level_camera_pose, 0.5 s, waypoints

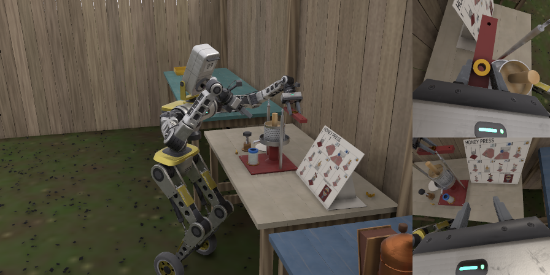R 164 520 1776, 67 66 32, 43 0 -90, 52. L 483 651 2216, 11 73 -67, -99 0 -16, 40. Base. Camera 946, -1 33 94, 100 3 0
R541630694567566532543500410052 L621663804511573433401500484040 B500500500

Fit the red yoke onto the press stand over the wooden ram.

L593639799513573432402500481000
